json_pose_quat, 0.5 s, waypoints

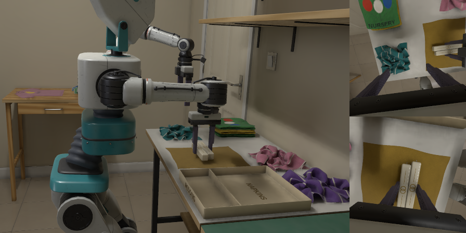R 436 38 30, 0 0 -100, -100 1 0, 56. L 406 282 198, 0 0 -100, 0 -100 0, 128. Base. Camera -30 -1318 513, 23 94 -23, 97 -23 5
{"right": {"position": [0.436, 0.038, 0.030], "rotation": [0.000, -0.703, 0.711, 0.000], "gripper": 0.056}, "left": {"position": [0.406, 0.282, 0.198], "rotation": [0.000, 1.000, 0.000, 0.000], "gripper": 0.128}, "base": [0.000, 0.000, 0.000]}

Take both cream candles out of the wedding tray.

{"right": {"position": [0.436, 0.037, 0.019], "rotation": [0.001, -0.703, 0.711, 0.000], "gripper": 0.050}}
